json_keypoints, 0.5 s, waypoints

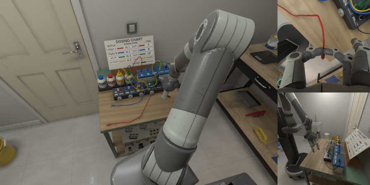R 442 -316 932, 9 4 -100, 55 -83 2, 0, tips 0 -13 158, 30 94 176, 0 9 160, -30 94 176. Base. Head -28 50. Camera 8 121 1666, 57 -30 -77, -46 -89 0
{"arm": {"points": [431.5, -321.1, 1051.3, 436.3, -308.1, 931.7, 447.3, -324.8, 932.0], "thumb": [0.0, -12.6, 158.2], "index": [30.3, 94.1, 176.4], "middle": [0.0, 8.7, 160.4], "ring": [-30.3, 94.4, 176.4]}, "base": [0.0, 0.0, 0.000], "head": [-0.480, 0.878]}

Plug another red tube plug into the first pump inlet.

{"arm": {"points": [456.4, -247.4, 1040.6, 513.5, -236.0, 935.2, 514.3, -255.9, 935.4], "thumb": [0.0, 1.7, 148.8], "index": [30.3, 94.9, 176.5], "middle": [0.0, -15.7, 142.4]}}
